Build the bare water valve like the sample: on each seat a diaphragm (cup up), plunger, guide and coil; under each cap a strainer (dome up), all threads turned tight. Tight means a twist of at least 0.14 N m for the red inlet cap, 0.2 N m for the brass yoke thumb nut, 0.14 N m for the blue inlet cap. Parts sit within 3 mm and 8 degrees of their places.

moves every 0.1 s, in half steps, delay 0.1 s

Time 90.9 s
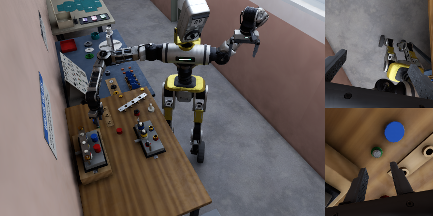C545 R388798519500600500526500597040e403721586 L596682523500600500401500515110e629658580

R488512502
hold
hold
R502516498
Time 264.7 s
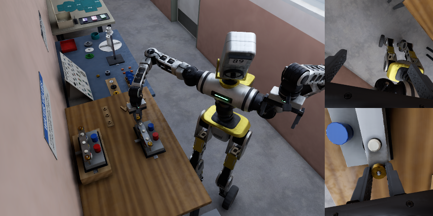C545 R454787515500600500404500472025e478717582 L603682409500600500420500561110e659658444

hold
hold
R500500500500500500510
R500500500500500500508
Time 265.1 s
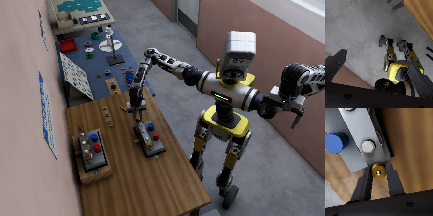C545 R454787515500600500402500478035e478716582 L603682409500600500420500561110e659658444

R500500500500496500500
R500500500500462500500
R500500500500420500500
R500500500500396500500
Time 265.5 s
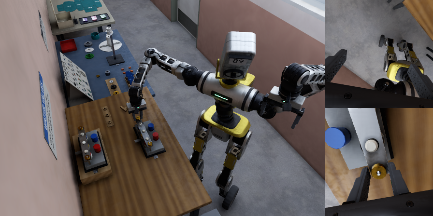C545 R454787515500600500419500441033e478716582 L603682409500600500420500561110e659658444

R498500500500390502500
R500500500500390502500
R500500502502392500500
R500500500502392500500
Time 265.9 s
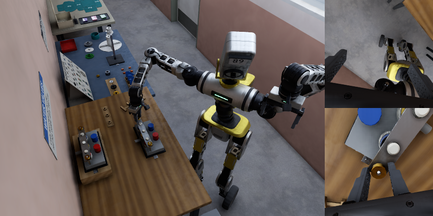C545 R454786515500600500479500402033e478716581 L603682409500600500420500561110e659658443

R500500500500390500500
R500500500500390500500
R500498500500392500500e500504502
R500500500500392500500
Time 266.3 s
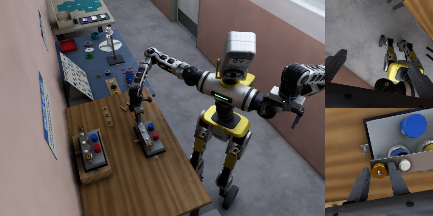C545 R454786515500600500559500419033e478716581 L603682409500600500420500561110e659658444

R500500500500390500500
R500500500500390500500
R500500500500392500500
R500500500500392500500
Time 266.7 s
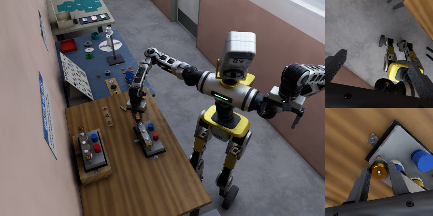C545 R454786515500600500599500489033e478716581 L603682409500600500420500561110e659658444

R500500500500390500500
R500500500500390500500
R500500500500392500500e500506502
R500500500500392500500
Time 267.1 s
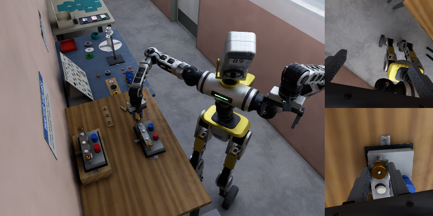C545 R454786515500600500575500566033e478716582 L603682409500600500420500561110e659658444

R500500500500390500500
R500500500500390500500
R500500500500390500500
R500500500500392500500
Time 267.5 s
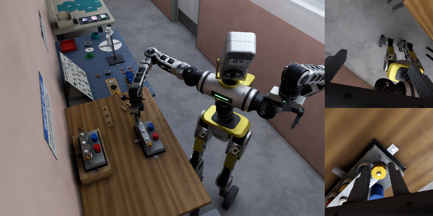C545 R454786515500600500500500600033e478716582 L603682409500600500420500561110e659658444

R500500500500392500500
R500500500500390502500
R500500500500394502500
R500500500502428500500
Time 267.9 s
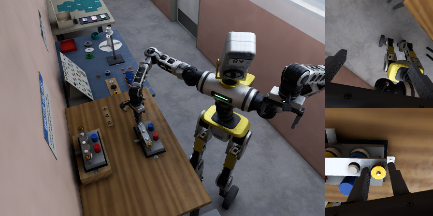C545 R454786515500600500423500563033e478715582 L603682409500600500420500561110e659658444

R500500500502472500500
hold
R500500500500500500484
hold
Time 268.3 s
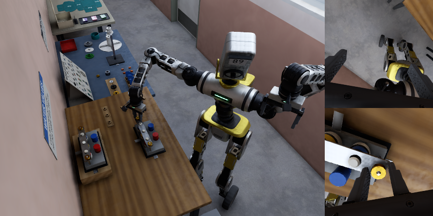C545 R454786515500600500419500558025e478715581 L603682409500600500420500561110e659658444

hold
hold
R500500500500504500492
R500500500500538500500
R500500500500582500500e502506502 Le500498500
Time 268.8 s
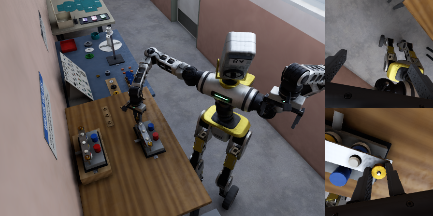C545 R454786515500600500422500562024e478715581 L603682409500600500420500561110e659658444

R500500500500604500500
R500500500500608500500
R500500500498610500500
R500500500498610500500
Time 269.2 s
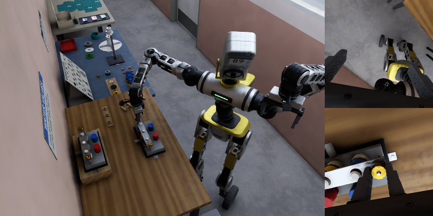C545 R454786515500600500488500599024e478716581 L603682409500600500420500561110e659658444

R500500500500608500500
R500500500500608500500
R500500500498610500500
R500500500498610500500
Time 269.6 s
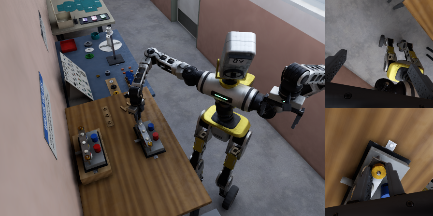C545 R454786515500600500573500568024e478716581 L603682409500600500420500561110e659658444

R500500500500610500500e502506502 Le500498500
R500500500500610500500
R500500500500608500500
R500500500500608500500
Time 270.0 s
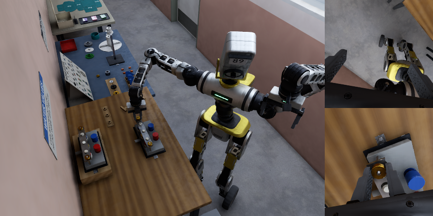C545 R454786515500600500600500501024e478716581 L603682409500600500420500561110e659658444

R500500500500610500500
R500500500500610500500
R500500500500610500500
R498500500500610500500
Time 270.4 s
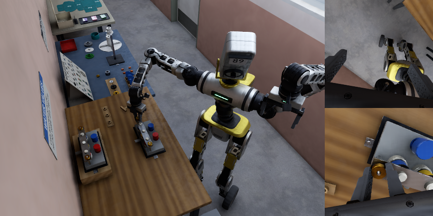C545 R454787515500600500568500427024e478716581 L603682409500600500420500561110e659658444

R498500500500610500500
R498500500500608500500
R500500500500608500500e502506502 Le500498500
R500500500500610500500
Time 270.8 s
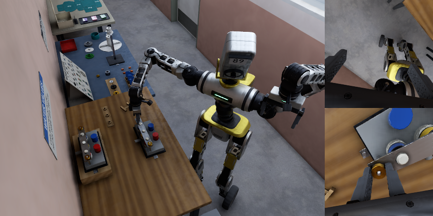C545 R454787515500600500491500400024e478716581 L603682409500600500420500561110e659658444

R498500500500610500500
R498500500500610500500
R498500500500610500500
R498500500500606500500
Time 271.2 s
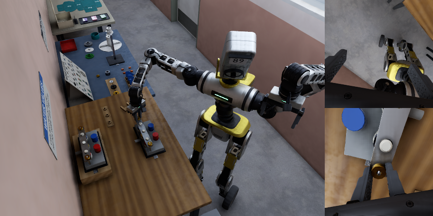C545 R454787515500600500420500440024e478716581 L603682409500600500420500561110e659658444

R500500502500572500500
R500500502500528500500
hold
hold
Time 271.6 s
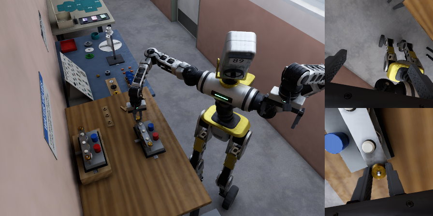C545 R454787515500600500402500479024e478716581 L603682409500600500420500561110e659658444

R498500500500500500510
R498500500500500500509
hold
hold
